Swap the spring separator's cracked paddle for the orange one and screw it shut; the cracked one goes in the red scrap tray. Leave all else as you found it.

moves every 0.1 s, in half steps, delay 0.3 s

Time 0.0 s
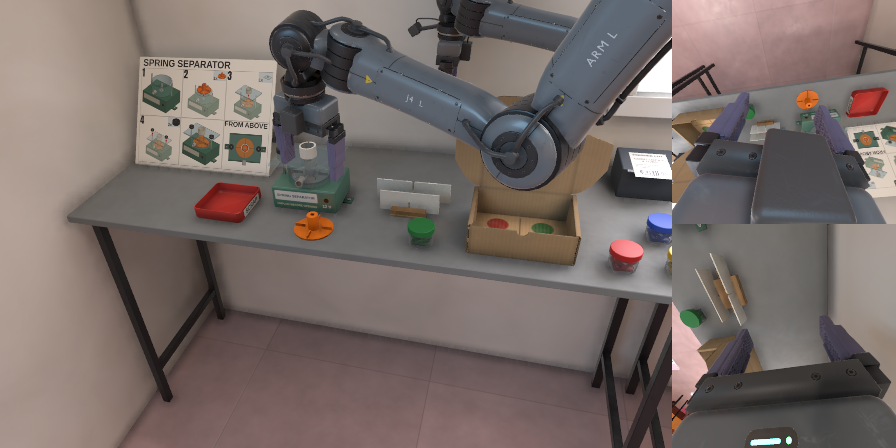C535 R556625550494600497530505595094e624584493 L484612449499600508418494557094e555577393

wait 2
Le508502506
hold
Le513502510
hold
L500500500500500500460e511500511
R498494484502494501500 L501502483504496506460e525510493
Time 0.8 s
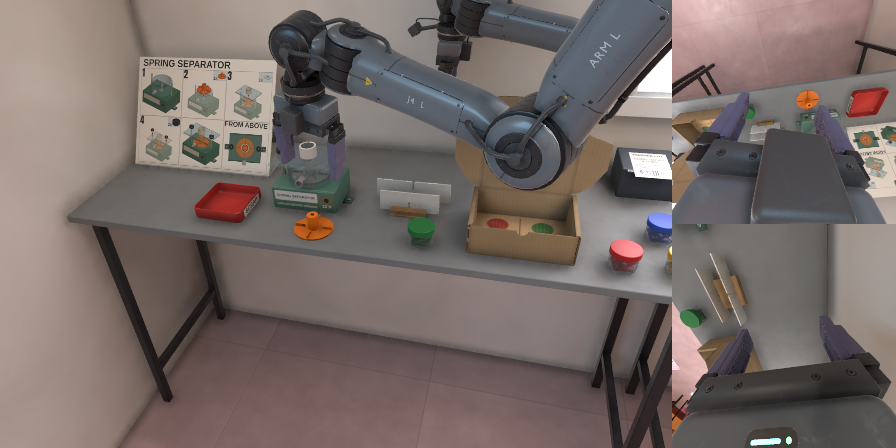C535 R556625550494600497530505595094e624584493 L484612449499600508418494557094e556577393

R492484462504486502500 L503504458509490515460e545522467
R491476435505476504500 L507508427512484523460e567530440
R486468420506470507500 L506508409518478529461
R484464410506466507500 L508508399518476534500
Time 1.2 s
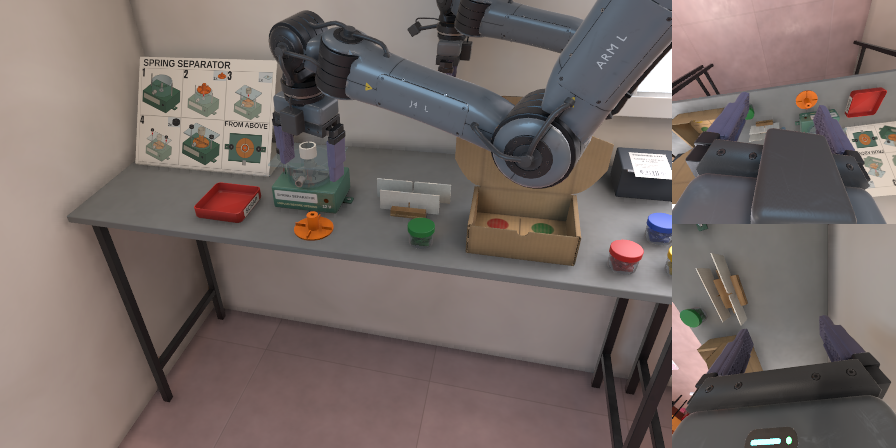C535 R556624549493600497528505596094e625584492 L483612448497600509418492556092e559578394

R485462409508464508500 L509508397517476538500
R483462408508464508500 L507506397514476539500
R483462408505464509500 L508504395512474538500
R481460407502464510500 L506504394509474534500
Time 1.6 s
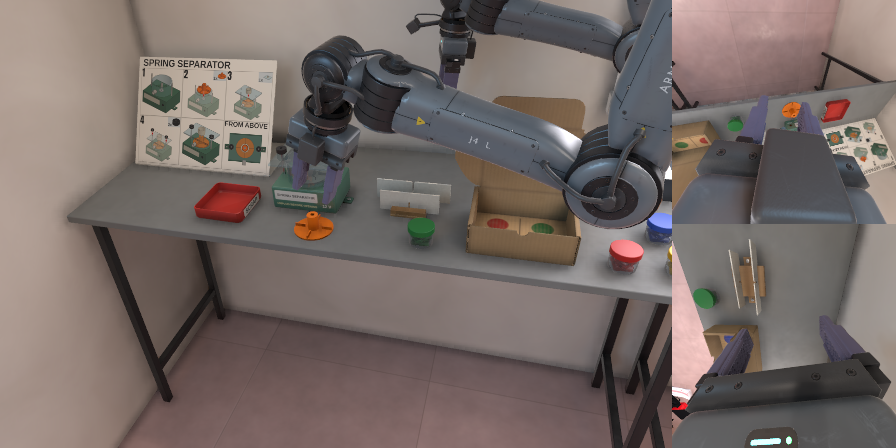C535 R553618533490599500506501600094e634583490 L485614429474595518414468541038e578584379

R481460407502464510500 L508504390507474529500
R481462407504466511500 L510506389503472523500e576474465
R481462407504466511500 L512508390502470516500e560476467
R481460407502464510500 L513508388501468509500e545480480
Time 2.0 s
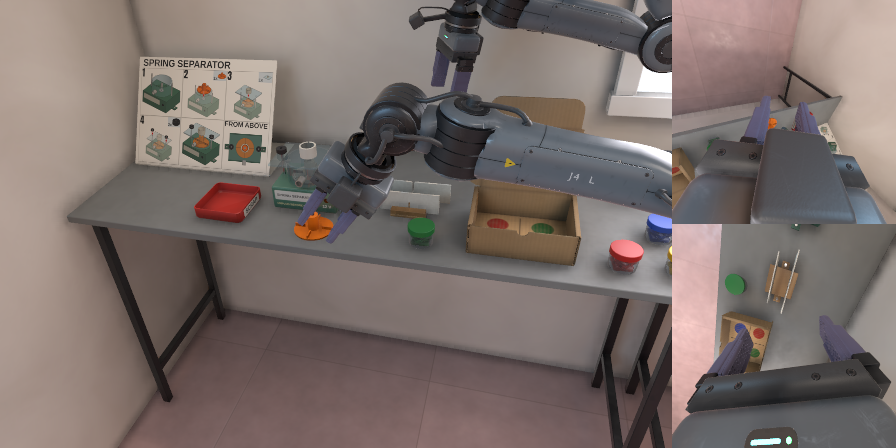C535 R550609512483599501479495598094e642581492 L487615406445581519421442521038e602582366

R479460406502464510500 L515508389499466502500e534484491
R479462406500464511500 L517510390498466499500e526488496
R482462410500466511500 L518510388499464497500e518492499
R484466419499470508500 L519510389500464496500e511496500
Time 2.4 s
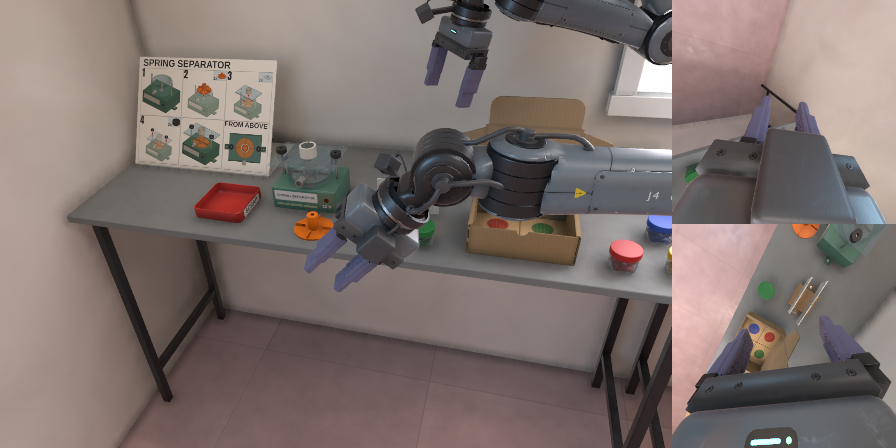C535 R546600491476597499454490588094e643580500 L490617381432573506427432502038e616577360

R486474437499476506500 L520510393501466494500e506498501
R490480452499482506500 L517510405502470496500
R493486466498488504500 L513508419502476496500
R496492483499494502500 L512506442500482496500
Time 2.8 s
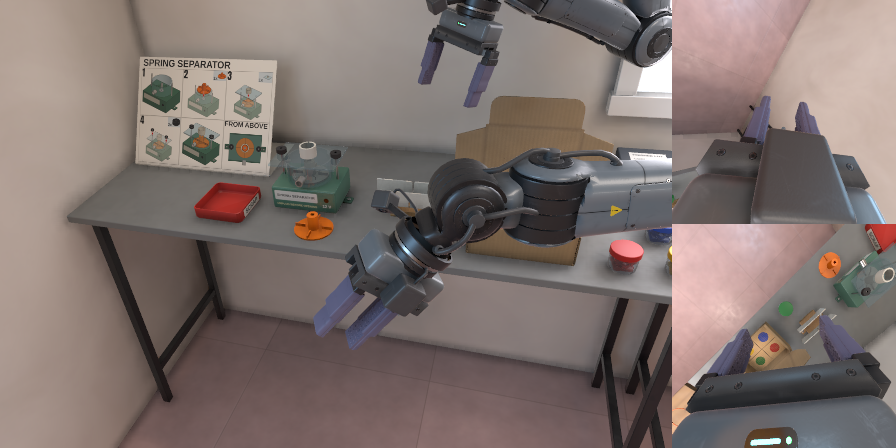C535 R542592471470595492434485573094e635582501 L494619356434574488428433483038e621575360

R499498493 L506502461499488497500
R500500500 L504502480500492500500
hold
L501500498500500500500
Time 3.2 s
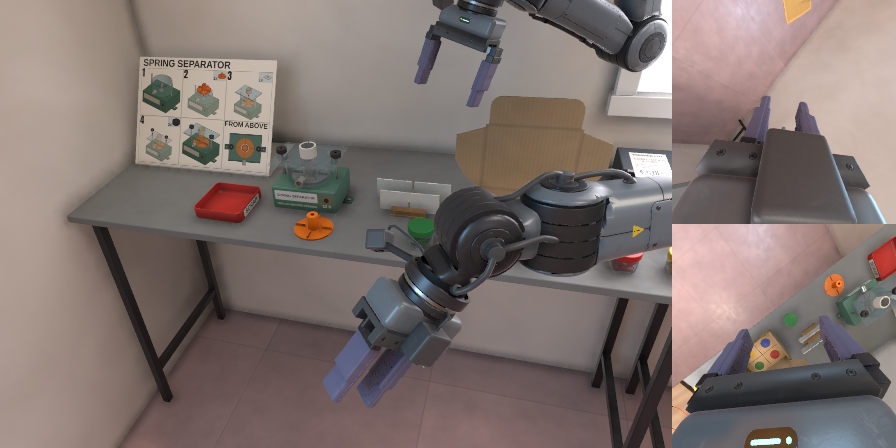C535 R541589463468594489427483567094e631583500 L498620338440576476430436468038e621575360

hold
hold
hold
B500500497
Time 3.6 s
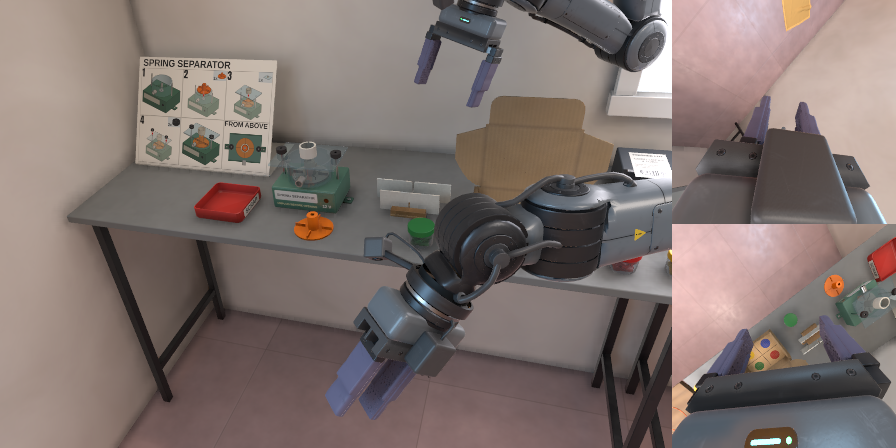C535 R541589463467594489427483567094e631583500 L498620335441577475431436466038e620575361

B500499491
B500497482
B500496473
B500495465
B500493458
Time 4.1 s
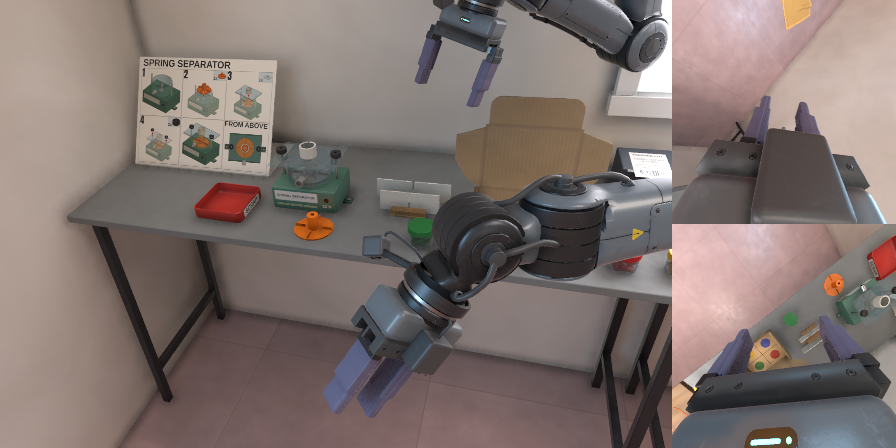C535 R541589464467594490428483567094e632583500 L497620337441577475431436467038e620575361

B501492451
L501502503 B501491445
B502490439
B502489433
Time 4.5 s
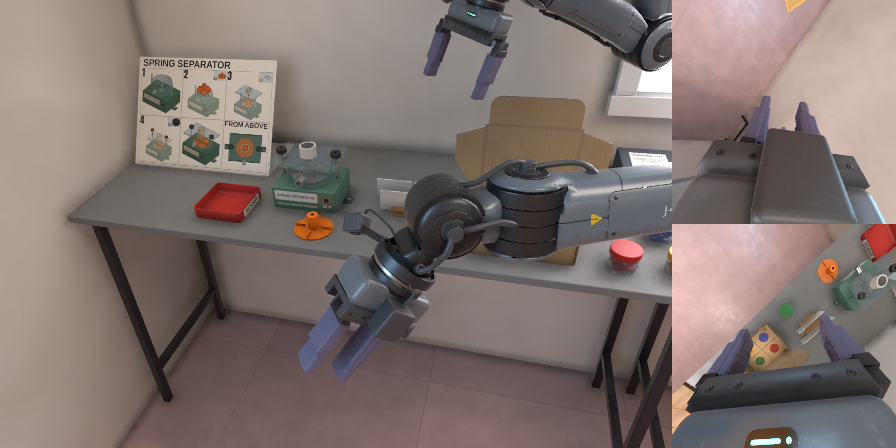C535 R546589473466594493436483575094e640583499 L489620351438577481428436474038e613575362

B503488429
B504488426
B505487423
B506487420
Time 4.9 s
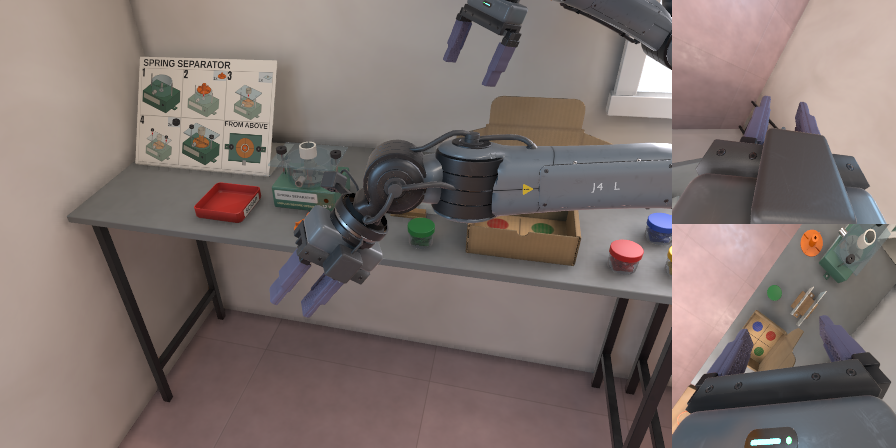C535 R556589489466594499451483585094e653583497 L477621380436577493424436488038e602575368

B506487420
B507488420
B507488421
B507488422
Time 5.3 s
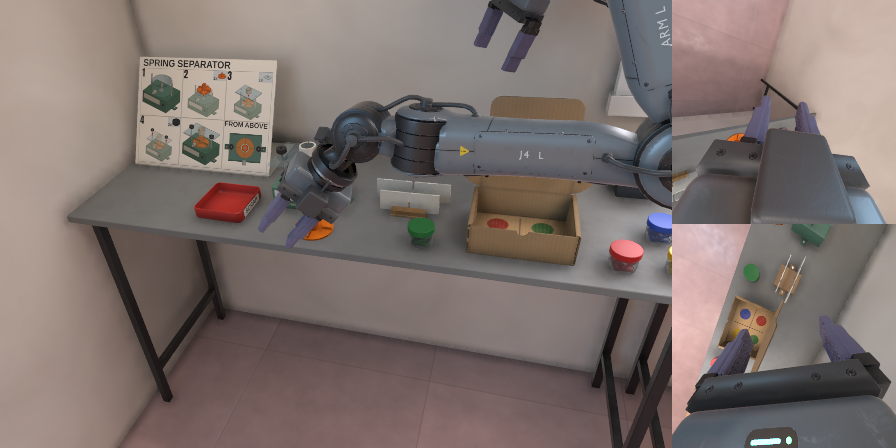C535 R572589507466594507472483594094e668583492 L470621420436577509424436507038e588575378

B507489425
B507489428
B506490433
B505490438
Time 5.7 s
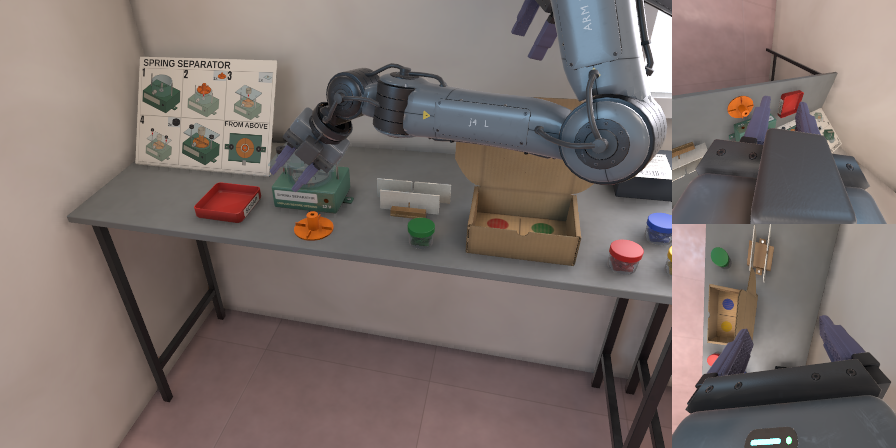C535 R592589521469594515496483598094e681583483 L471621461440577524428436525038e575575392

B505491444
B505492450
B504494457
B503495464
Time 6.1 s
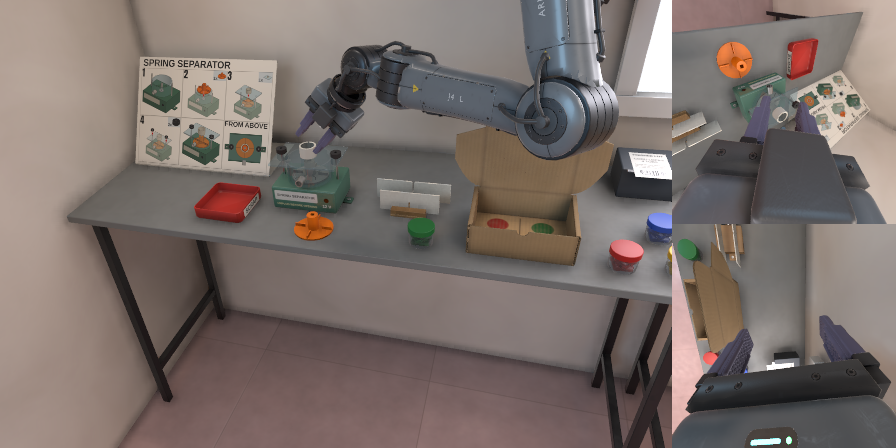C535 R611589529473594522517483597094e690583473 L481621496447577536434436540038e568575407

B503496473
B502497481
B501499489
hold
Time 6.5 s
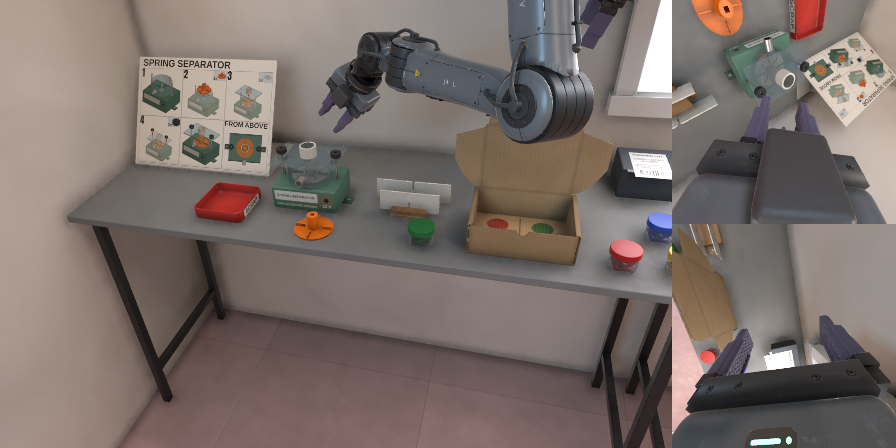C535 R623589532476594525529483594094e695583465 L490621516452577542440436548038e564575417

hold
hold
hold
R500502500 L500504500
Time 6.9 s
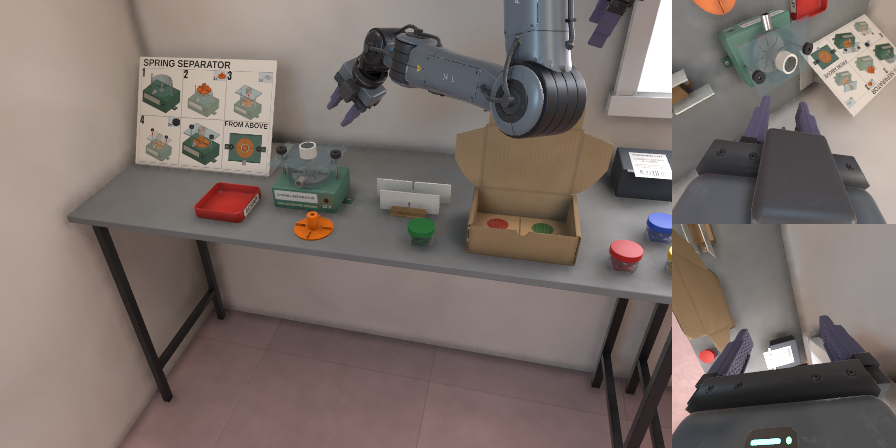C535 R628589532478594526534483592094e696583463 L494621523454577545442436551038e564575420

R500514500e500514500 L500514500e500514500
R500530500e500530500 L500528500e500530500
R500536500e499538502 L500534500e500538500
R500528500e499532502 L500528500e500532500
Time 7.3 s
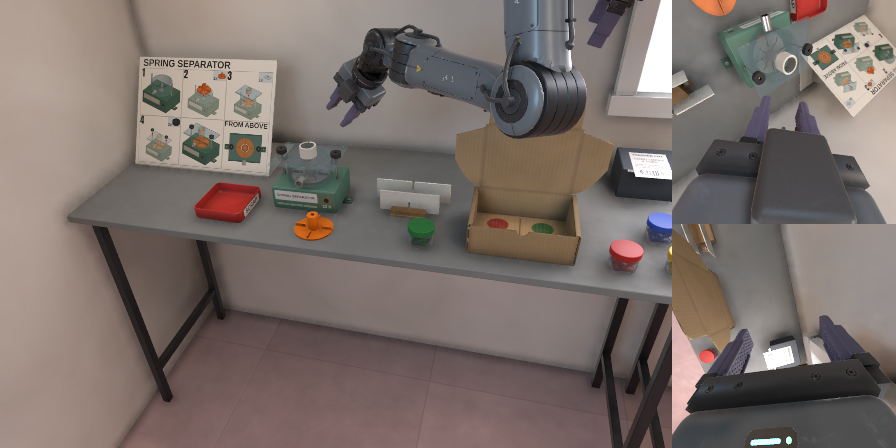C535 R628589532478594526534483593094e696583463 L494621523454577545442436551038e564575420

R500514500e497518501 L500516500e500518500
hold
L500500500
hold
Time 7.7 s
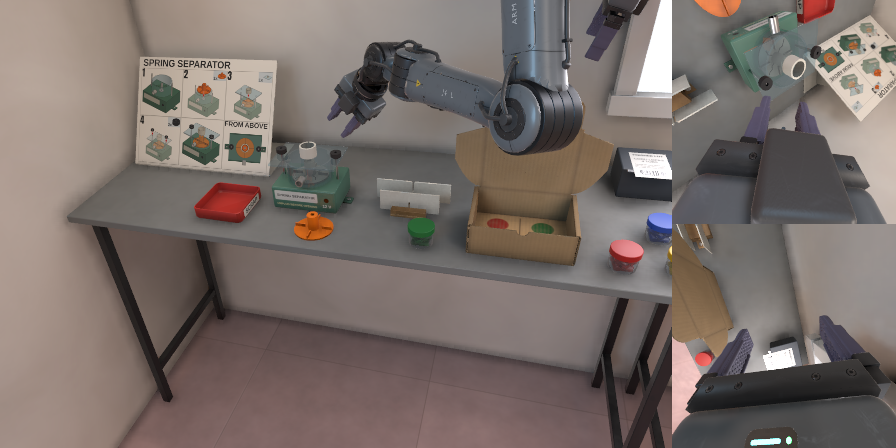C535 R628595532478594526534483593094e696590464 L494627523454577545442436551038e564582420

hold
L498514506482510490500
L492526508464520482500e483530571
L485530509457524479500e517544627
L491536507455528474500
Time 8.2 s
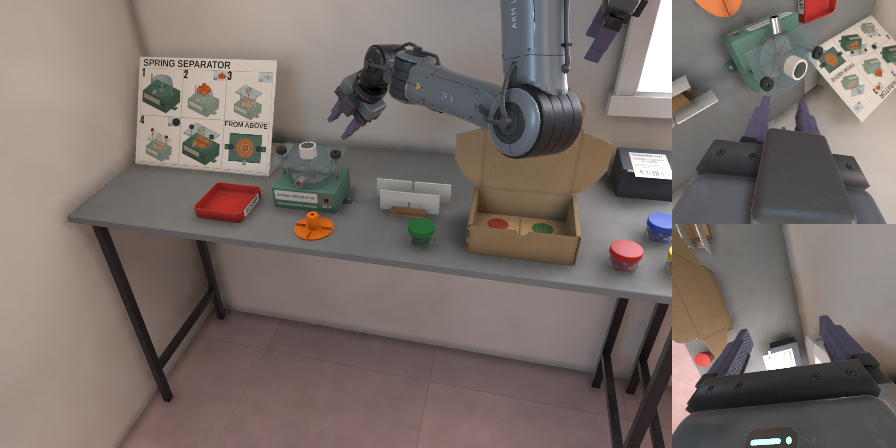C535 R628596532478594526534483592094e696590463 L494628523454577545442436551038e564583420

L499538508452534469500
L492536508451546466500
L491534507457560469500
L496526505473574482500
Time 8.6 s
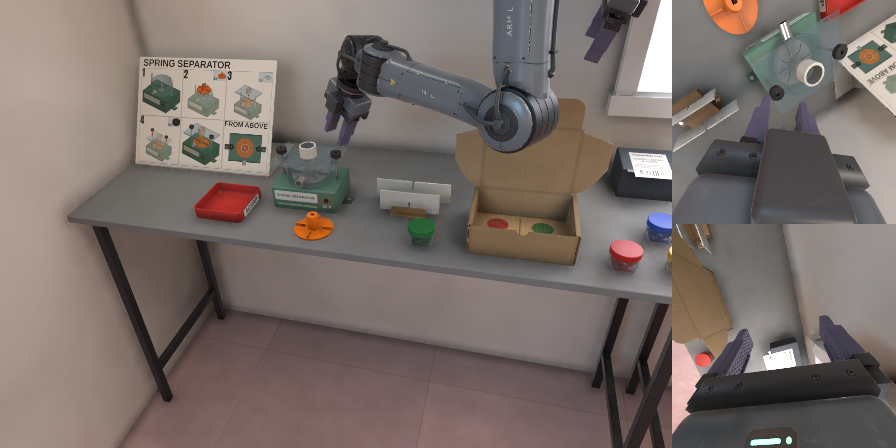C535 R628596532478594526534482592094e696591463 L492635524474593525446464576038e565591444

L498522499487584494500
L502520496496588498500
L500514500500590500500
L499508502500588500500
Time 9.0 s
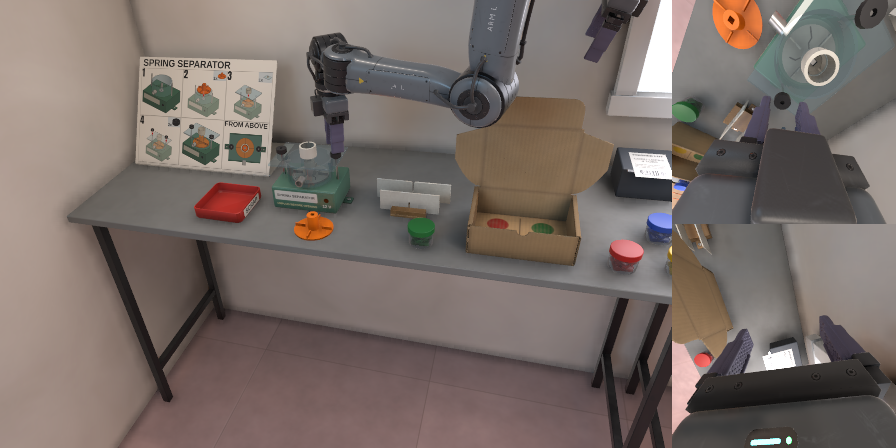C535 R628596533478594526534482592094e696590463 L490642526498600503475497597038e558591469

L500506500500588500500
L500504500500588500500e486494522
L500502500500588500500
L499500502500588500500e495498511
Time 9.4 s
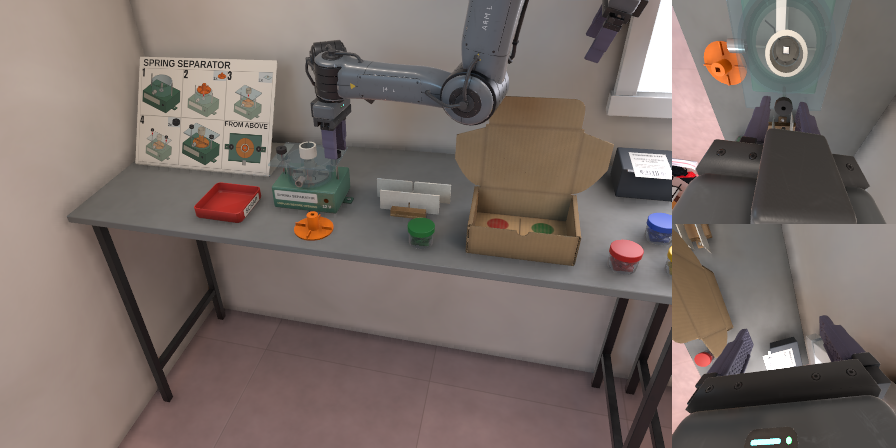C535 R628596533478594526534483592094e696590463 L490646526500600500549500587038e554591471

L500502500498588499500e501500498
L501502498498588499500e501500498
L500500500500590500500e501498498
L499500502500590500500e500498500
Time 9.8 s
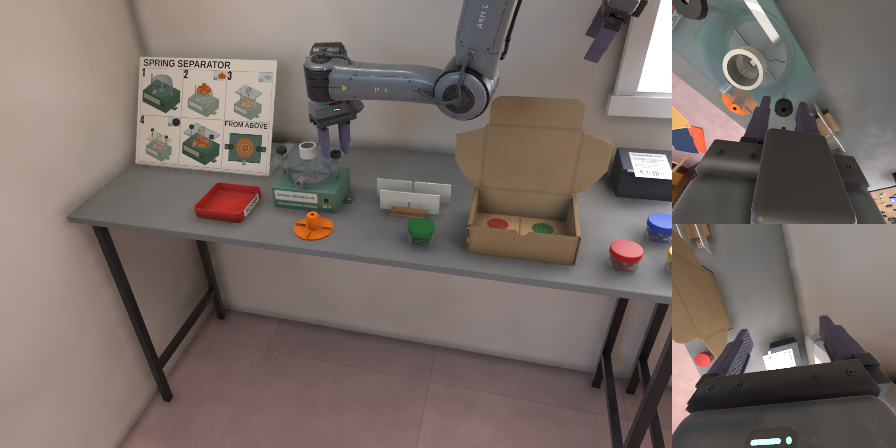C535 R628596533478594526534483592094e696591463 L490646526499600500593501536038e552590474

L500502500500588500500e499500497
L500502500500588500500e501500498
L500500500500590500500e501500498
L500500500500590500500e500498500
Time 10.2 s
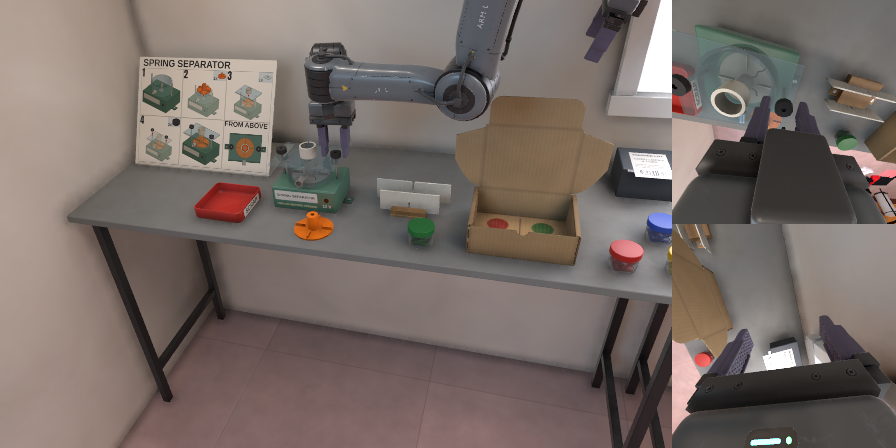C535 R628596533478594526534483592094e696591463 L490646526500600500597500477038e552590474

L502502501500588500500e499500497
L500502500500588500500e498500499
L500500500500590500500e501500498
L500500500500590500500e500500500
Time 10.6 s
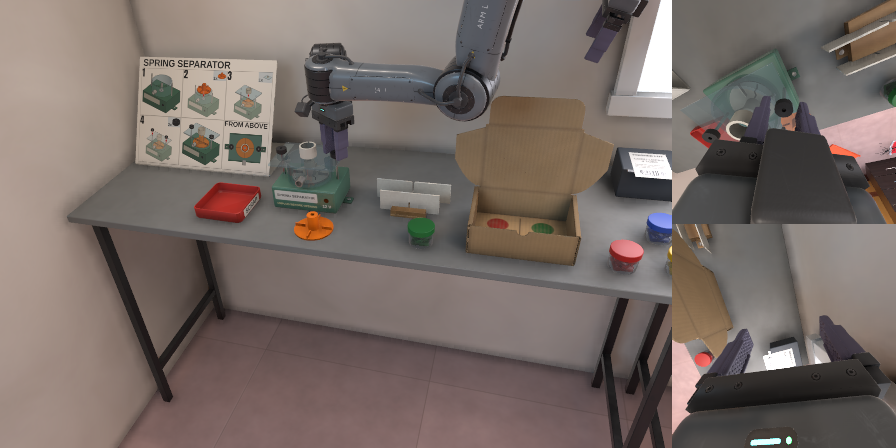C535 R628596533478594526534483592094e696590463 L490647526500600500554500416038e552590474

L500502500500588500500e499500497
L500502500500588500500e499500497
L500500500500582500500e501500498
L500500500500570500500
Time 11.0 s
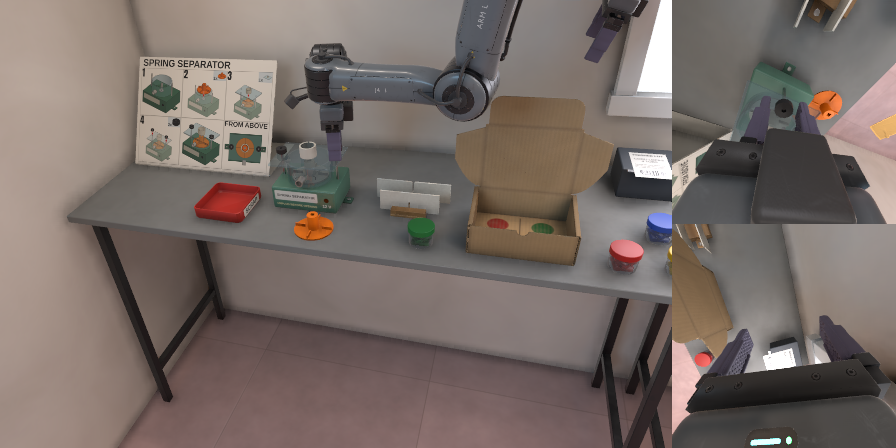C535 R628596532478594526534483592094e696590463 L490647526500600500489500401038e552590474

L500500500500556500500e501500498
L500500500500540500500
L501502498500526500500
hold
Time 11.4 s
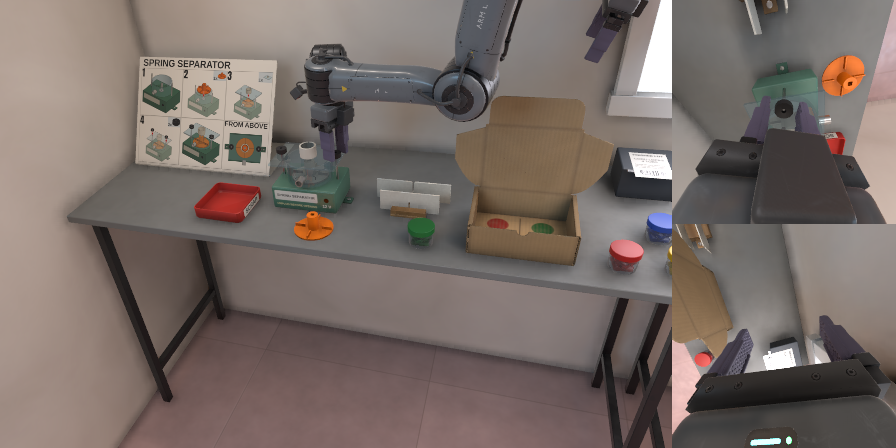C535 R628596532478594526534483593094e696590463 L491647526500600500433500425038e551590474

hold
hold
L500500500500500500476
hold
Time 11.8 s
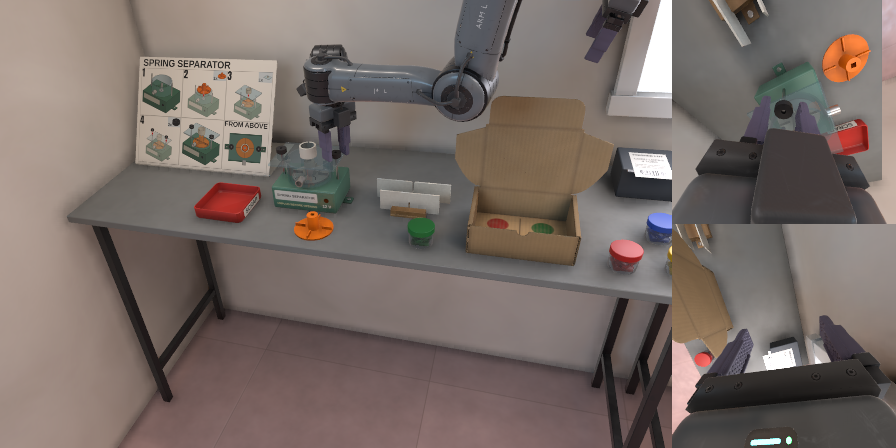C535 R628596532478594526534483592094e696590463 L490647526500600500419500441038e551590473

hold
hold
hold
hold
L500500500500498500500
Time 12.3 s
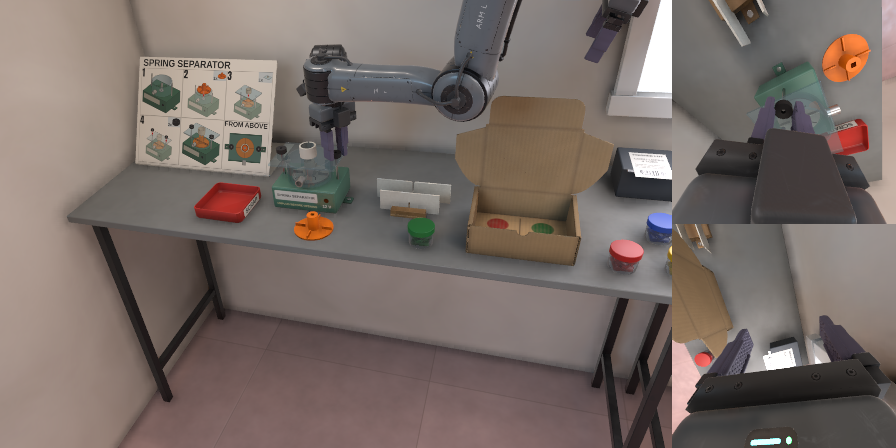C535 R628596532478594526534483593094e696590463 L490647526500600500419500441027e551590473

L500500500500466500500
L500500500500422500500
L500500500500398500500
L500500500500392500500
L500500500500392500500
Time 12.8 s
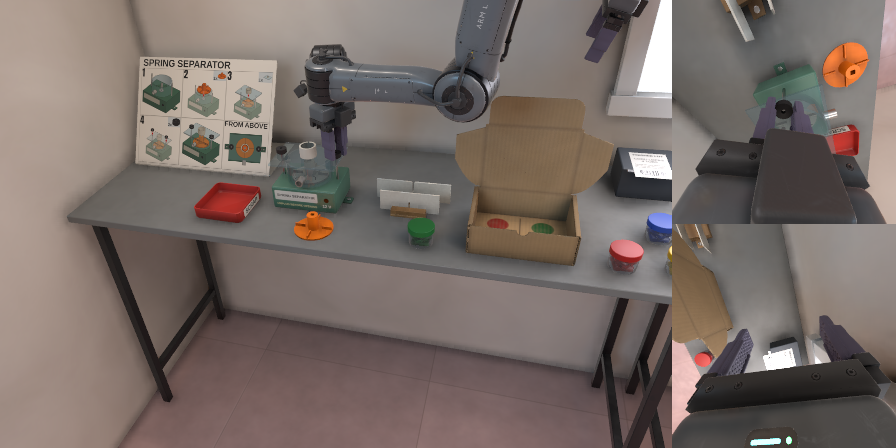C535 R628596532478594526534483593094e696590463 L490647526500600500425500433025e551590473

L500500500500392500500
L500500500500392500500
L500500500500394500500
L500500500500394500500
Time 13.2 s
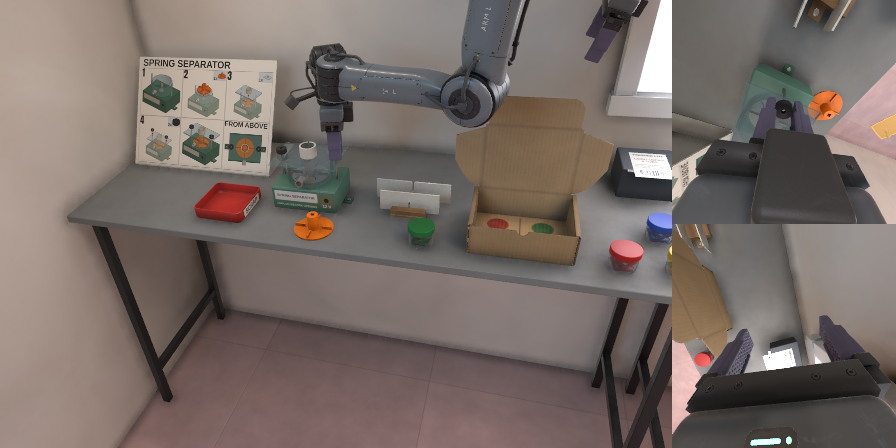C535 R628596532478594526534483593094e696590463 L490647526500600500507500400025e554591469

L500500500500392500500
L500500500500392500500
L500500500500392500500
L500500500500394500500
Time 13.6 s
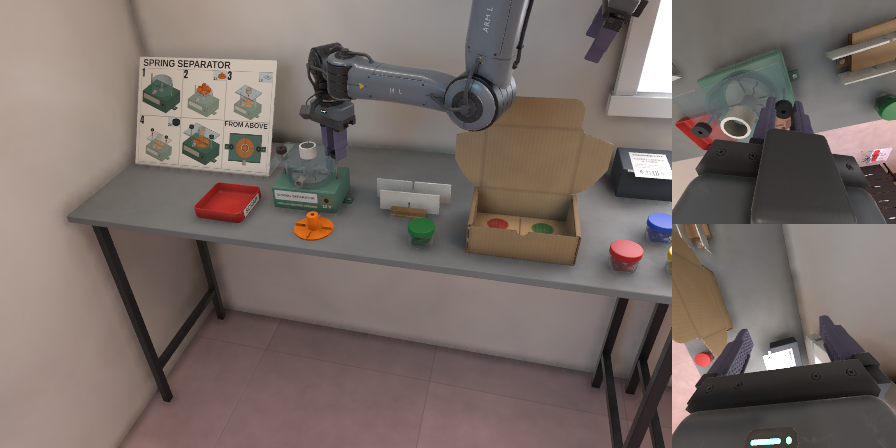C535 R628596533478594526534483592094e696590463 L490647526500600500578500438025e556591465

L500500500500394500500
L500500500500392500500
L500500500500392500500
L500500500500392500500
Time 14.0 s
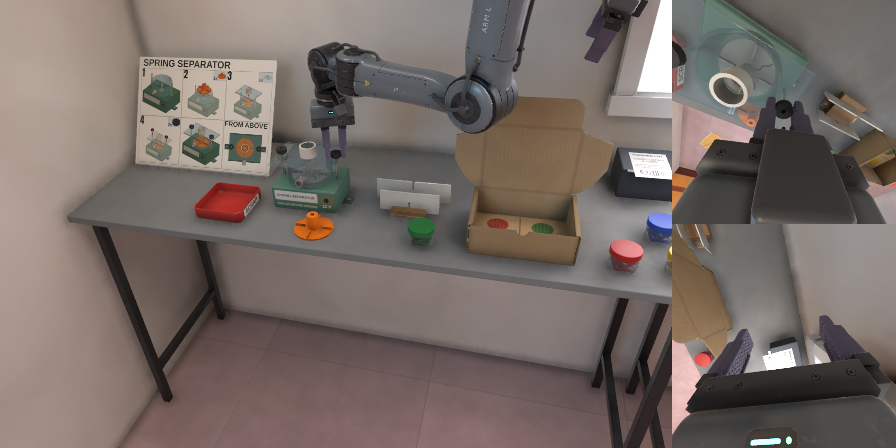C535 R628596533478594526534483592094e696590463 L490647526500600500599500515025e556592463

L500500500500394500500
L500500500500394500500
L500500500500392500500
L500500500500392500500
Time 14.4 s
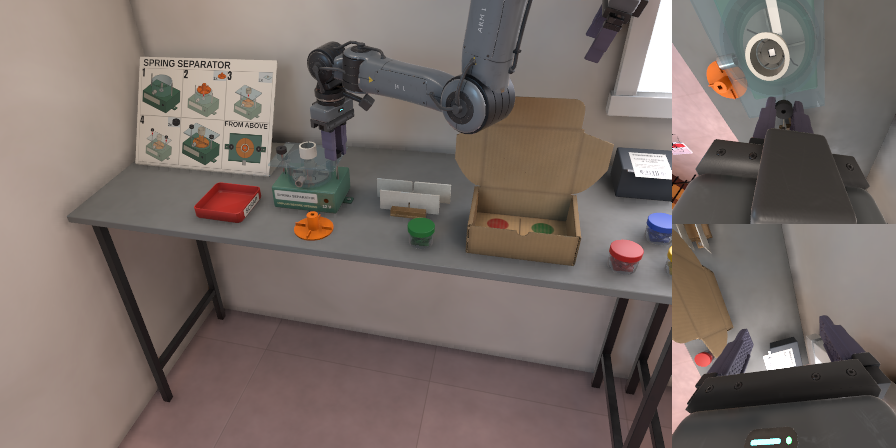C535 R628596532478594526534483593094e696590463 L490647526500600500555500583025e554592462

L500500500500394500500
L500500500500394500500
L500500500500394500500
L500500500500392500500
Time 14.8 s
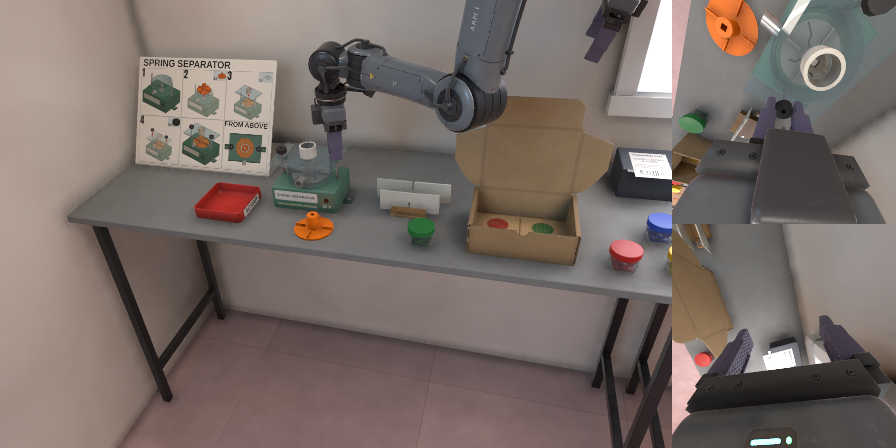C535 R628596533478594526534483592094e696590463 L490647526500600500476500597025e551591463

L500500500500392500500
L500500500500392500500
L500500500500392500500e491498505
L500500500500394500500e503500499
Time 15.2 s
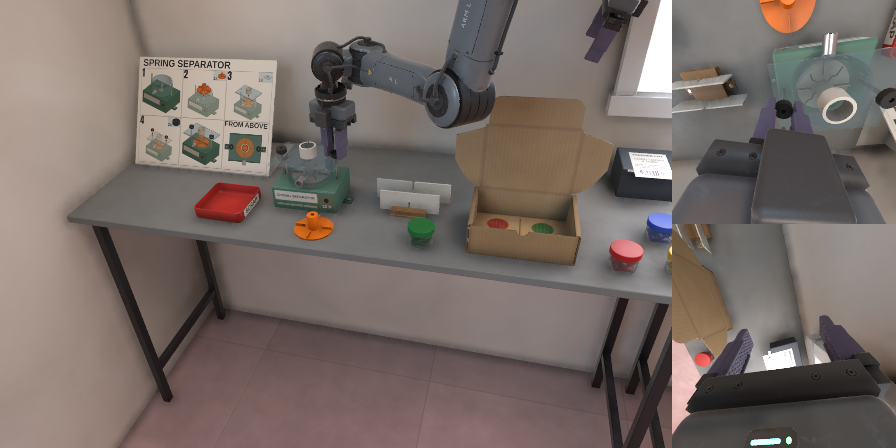C535 R628596533478594526534483592094e696590463 L490647526500600500412500548025e547590465

L500500500500394500500e501500498
L500500500500392500500e500500500
L500500500500394500500e500500500
L500500500500424500500
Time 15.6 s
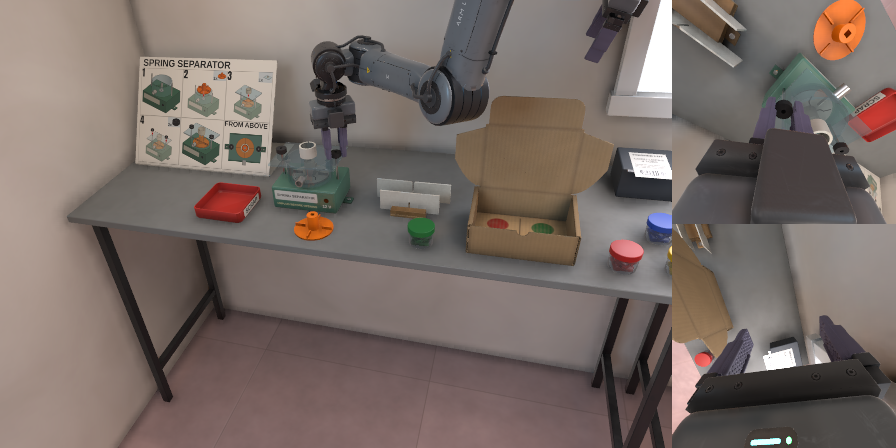C535 R628596532478594526534483592094e696590463 L490647526500600500405500468025e545590466

L500500500500468500500
hold
hold
L500500500500502500510
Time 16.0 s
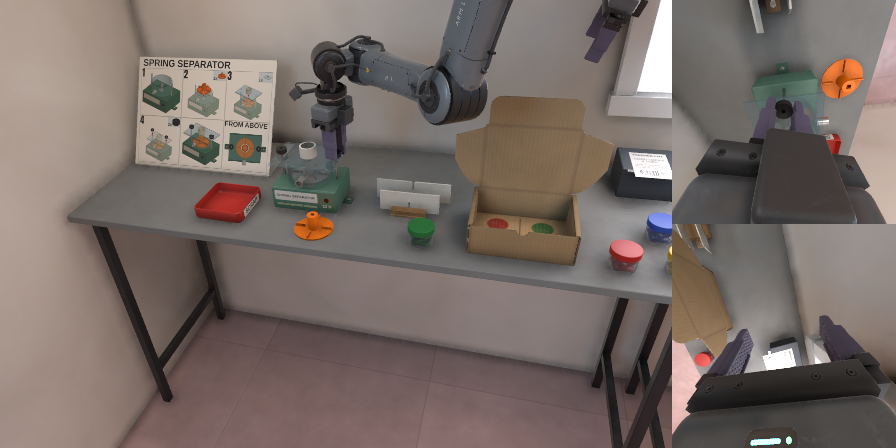C535 R628596533478594526534483592094e696590463 L490647526500600500444500417025e544590466

L500500500500502500508
L500500500500500500500
hold
hold
hold
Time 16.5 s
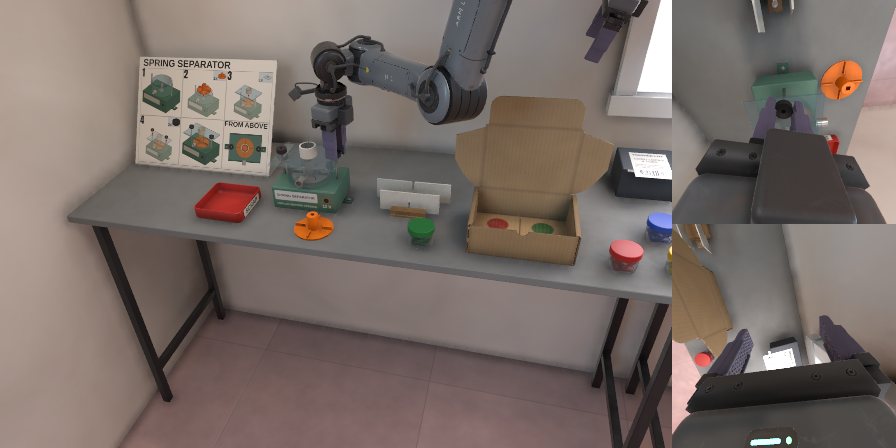C535 R628596532478594526534483593094e696590463 L490647526500600500444500417025e544590467

L500500500500514500500
L500500500500556500500
L500500500500592500500
L500500500500604500500
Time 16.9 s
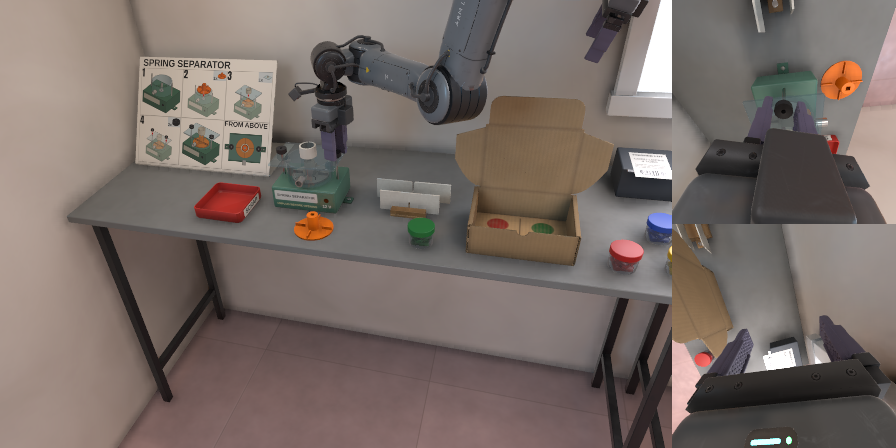C535 R628596532478594526534483593094e696590463 L490647526500600500444500417033e544590467

L500500500500608500500
L500500500500608500500
L500500500501606498500
L500500500501606498500
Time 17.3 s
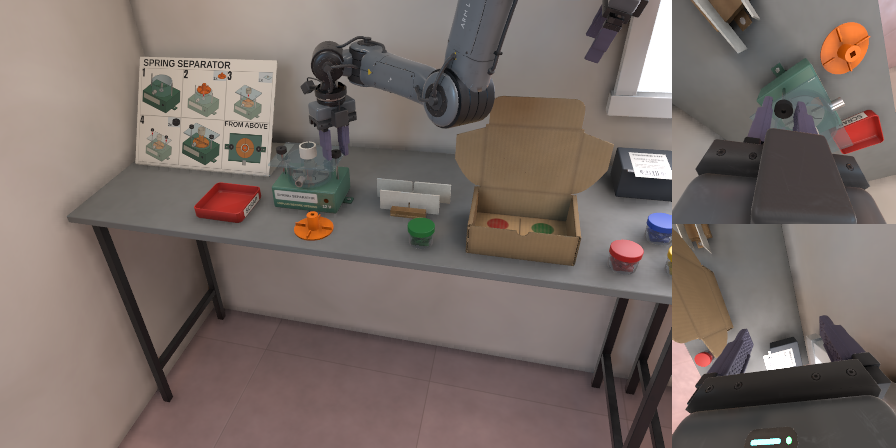C535 R628596532478594526534483593094e696590463 L490647526500600500407500462033e547590465

L500498500502608501500
L502500501502608501500
L500500500500606500500
L500500500500606500500
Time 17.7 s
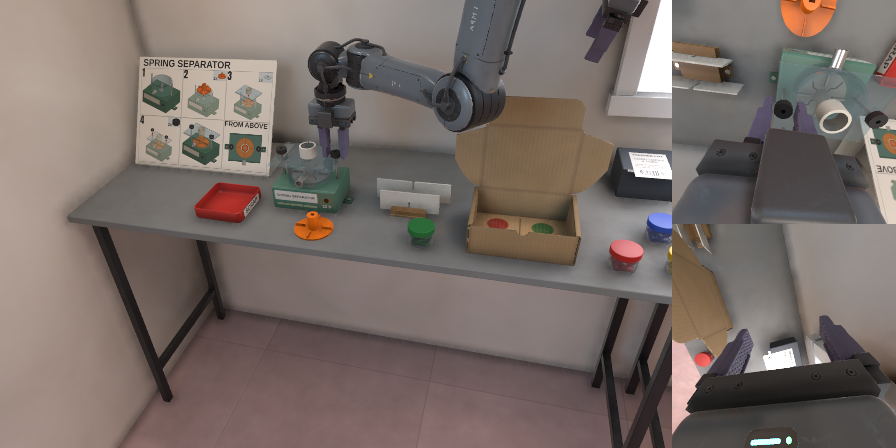C535 R628596532478594526534483592094e696590463 L490647526500600500410501543033e551591463

L500500500500606500500
L500500500500606500500
L500500500500608500500
L500500500500608500500
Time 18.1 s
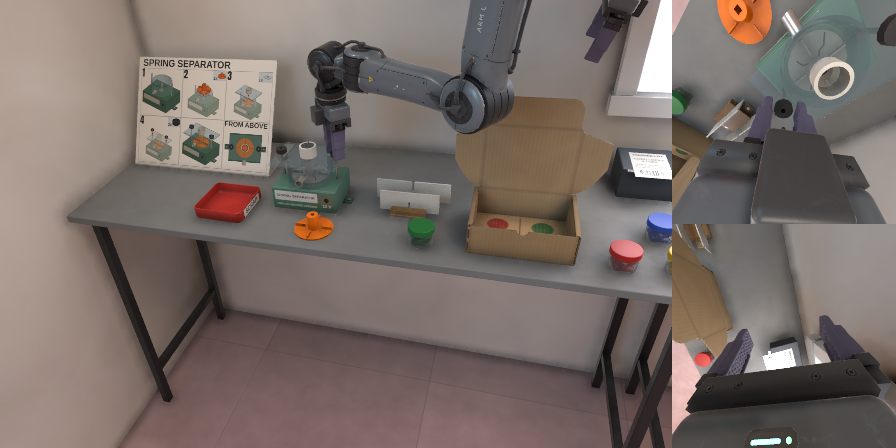C535 R628596533478594526534483592094e696590463 L490647526500600500471500596033e554591462

L500500500500608500500
L499500502500608500500
L500500500500606500500
L500500500498606499500e495498522
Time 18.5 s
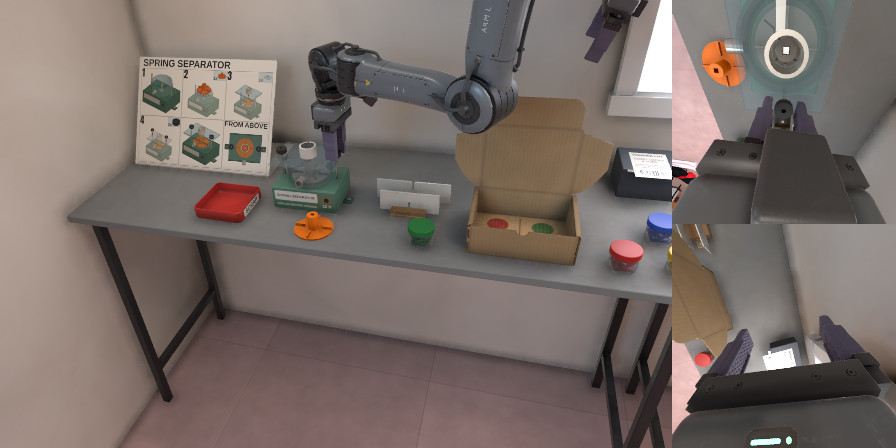C535 R628596532478594526534483592094e696590463 L490647526500600500542500591033e556592463

L500500500498606499500
L499498502500606500500
L500500500501608498500
L500500500501608498500
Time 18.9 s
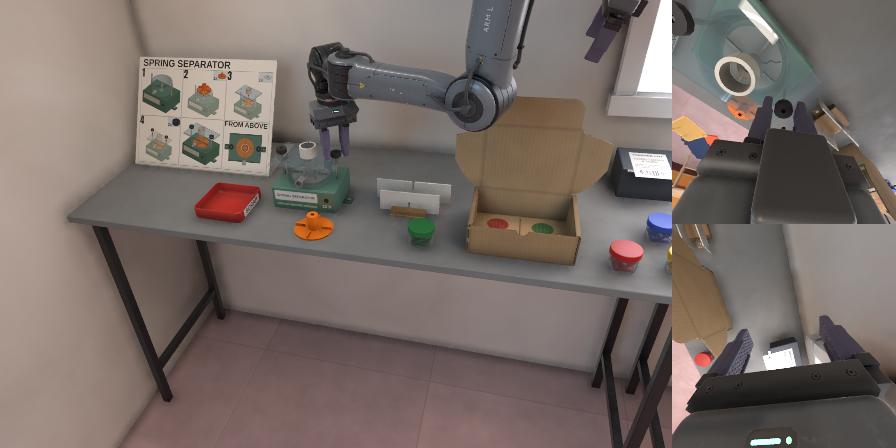C535 R628596532478594526534483592094e696590463 L490647526500600500595500530033e556591466

L500500500500606500500
L500500500499606502500
L500500500500608500500
L500500500500608500500e495498511
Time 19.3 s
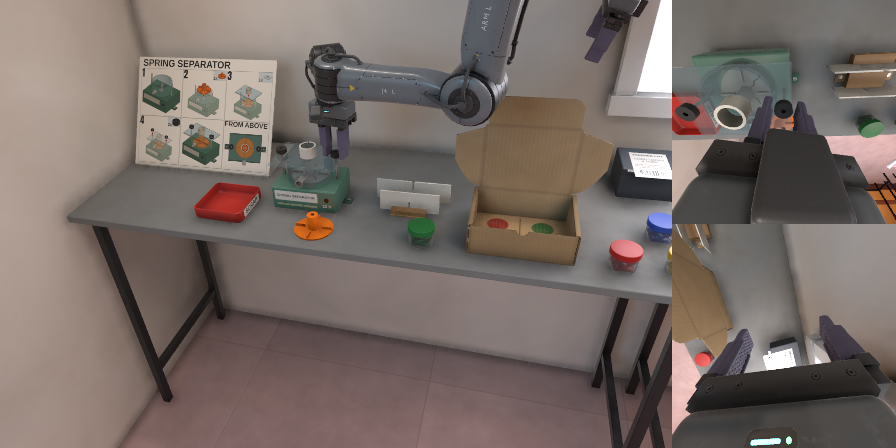C535 R628596532478594526534483592094e696590463 L490647526500600500581500442033e554591471

L500500500500606500500e500500500
L503502499498606499500e501500498
L502500501500608500500e500500500
L499500502500608500500e500500500
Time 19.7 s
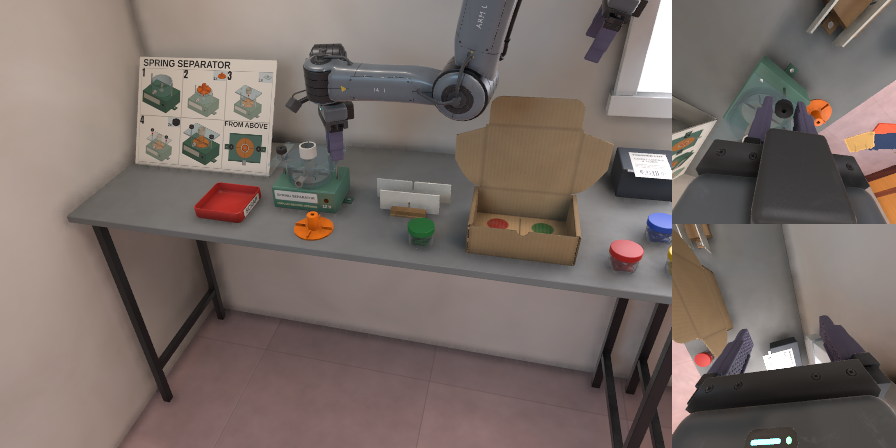C535 R628596533478594526534483592094e696591463 L490647526499600500512500401033e551590474

L500500500500594500500e500500500
L500500500500554500500
hold
hold
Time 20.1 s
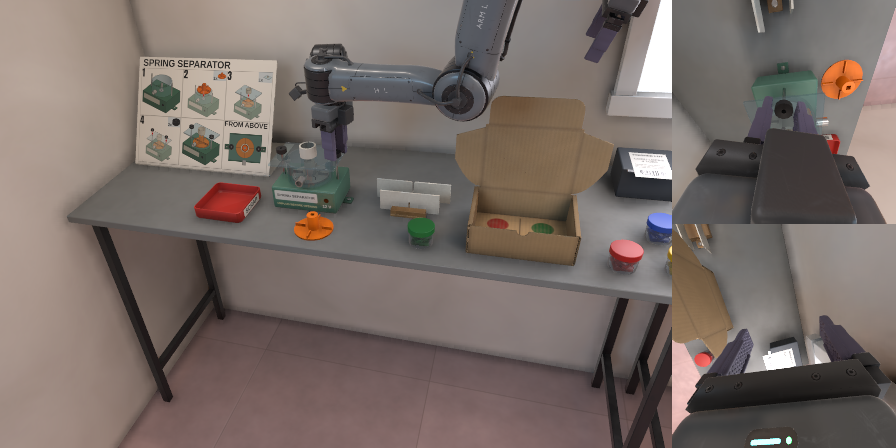C535 R628596532478594526534483593094e696591463 L490647526500600500435500424033e551590474

hold
L500500500500500500486
hold
hold
hold
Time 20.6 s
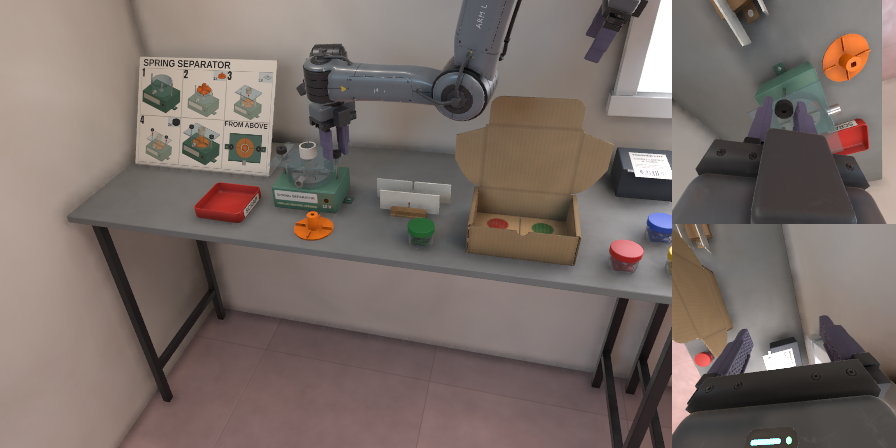C535 R628596532478594526534483593094e696590463 L490647526500600500419500441033e551590474

hold
hold
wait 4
L500500500500486500492
L500500500500444500500
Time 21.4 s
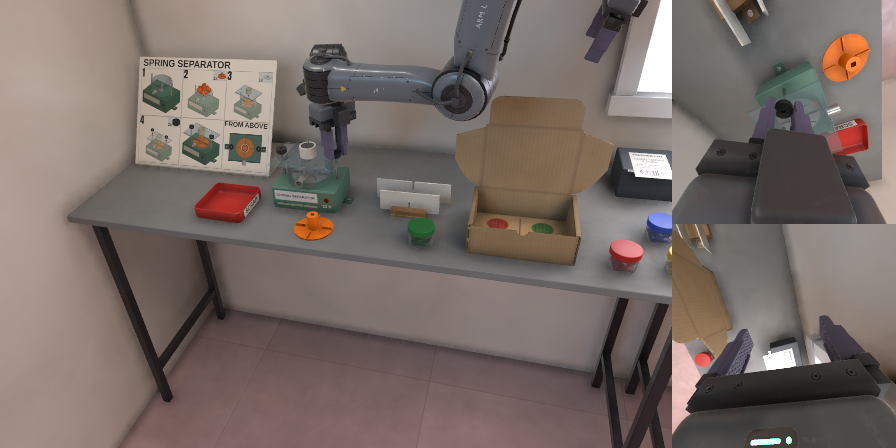C535 R628596532478594526534483593094e696590463 L490647526500600500419500441025e551590474

L500500500500408500500
L500500500500394500500
L500500500500392500500
L500500500500392500500
